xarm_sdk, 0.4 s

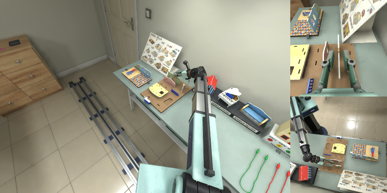R 890 9 106, 55 60 -57, 74 -68 0, 24. Base. Camera 31 180 789, 64 8 -77, 13 -99 0
arm.set_servo_cartesian([889.8, 8.8, 106.1, 180.0, -55.0, 47.5])
arm.set_gripper_position(213)
base.move(0.0, 0.0, 0.0)

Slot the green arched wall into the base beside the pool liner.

arm.set_servo_cartesian([897.5, 16.2, 85.6, 180.0, -54.9, 47.5])
arm.set_gripper_position(217)
base.move(0.2, 0.1, 0.0)
